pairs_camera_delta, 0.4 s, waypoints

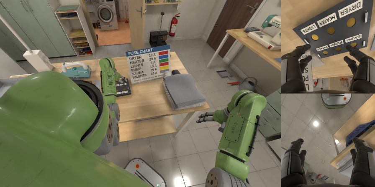R 399 184 612, 0 60 80, -80 -48 36, 126, tips 18 -74 147, 18 74 147, -18 74 147, -18 -74 147. L -190 -95 918, 7 34 94, -98 -16 13, 94, tips 19 55 146, 18 -55 147, -18 -55 147, -18 55 147. Base. Head 37 53. Camera 757, 0 -60 -80

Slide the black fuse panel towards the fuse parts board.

R: position x=+0 y=+0 z=+0 | L: position x=-46 y=-67 z=+68 rotation rx=+4.0 ry=-12.4 rz=-15.8 grip=+1 thumb thumb_x=+0 thumb_y=+0 thumb_z=+0 index index_x=+0 index_y=+0 index_z=+0 middle middle_x=+0 middle_y=+0 middle_z=+0 ring ring_x=+0 ring_y=+0 ring_z=+0 | base forward=+0 left=+0 turn_left=+0.0 | head pan=-0.1 tilt=+0.0
